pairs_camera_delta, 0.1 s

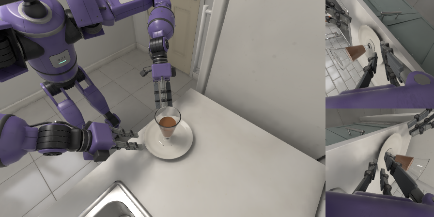R -106 126 588, 69 19 70, 60 -69 -41, 16. L 6 -21 705, 9 99 5, -6 -4 100, 16. Camera 595, -1 -64 -77

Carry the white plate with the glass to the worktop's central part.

R: position x=+3 y=+4 z=+8 rotation rx=+0.8 ry=+1.6 rz=-0.5 | L: position x=-1 y=+8 z=+8 rotation rx=-2.1 ry=-0.5 rz=-0.4
